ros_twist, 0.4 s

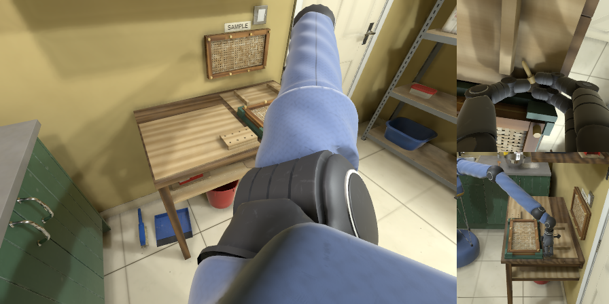R 274 -1264 11, 0 0 -100, -48 -88 0, 3, tips 0 -15 158, 15 12 160, -15 9 159. Base. Head -63 42. Camera 90 -85 582, 34 -66 -67, -89 -45 0

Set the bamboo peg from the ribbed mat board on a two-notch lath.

twist: {linear: {x: -0.001, y: -0.001, z: 0.016}, angular: {x: 0.00, y: 0.00, z: 0.00}}
gripper: {position: 0.000}
thumb: {thumb_x: 0.000, thumb_y: 0.000, thumb_z: 0.000}
index: {index_x: 0.000, index_y: 0.000, index_z: 0.000}
middle: {middle_x: 0.000, middle_y: 0.000, middle_z: 0.000}
cmd_vel: {linear: {x: 0.000, y: 0.000}, angular: {z: 0.000}}
head: {pan: 0.00, tilt: 0.00}
